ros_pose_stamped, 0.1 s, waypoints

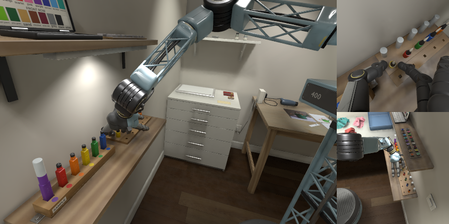R 834 -206 45, 31 -54 -79, -83 -56 6, 26, tips 0 -26 176, 30 122 160, 0 23 178, -30 122 159. Base. Camera 646 447 443, -3 -91 -41, -100 0 7
pose: {position: {x: 0.8336, y: -0.2061, z: 0.0451}, orientation: {x: 0.840, y: -0.434, z: 0.274, w: 0.177}}
gripper: {position: 0.0263}
thumb: {thumb_x: 0.0000, thumb_y: -0.0263, thumb_z: 0.1760}
index: {index_x: 0.0303, index_y: 0.1217, index_z: 0.1597}
middle: {middle_x: 0.0000, middle_y: 0.0233, middle_z: 0.1782}
ring: {ring_x: -0.0303, ring_y: 0.1222, ring_z: 0.1592}
base: {forward: 0.0000, left: 0.0000, turn_left: 0.000}

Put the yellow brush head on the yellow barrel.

pose: {position: {x: 0.8361, y: -0.2092, z: 0.0402}, orientation: {x: 0.840, y: -0.434, z: 0.274, w: 0.177}}
gripper: {position: 0.0265}
thumb: {thumb_x: 0.0000, thumb_y: -0.0257, thumb_z: 0.1756}
index: {index_x: 0.0303, index_y: 0.1254, index_z: 0.1561}
middle: {middle_x: 0.0000, middle_y: 0.0239, middle_z: 0.1778}
ring: {ring_x: -0.0303, ring_y: 0.1260, ring_z: 0.1554}
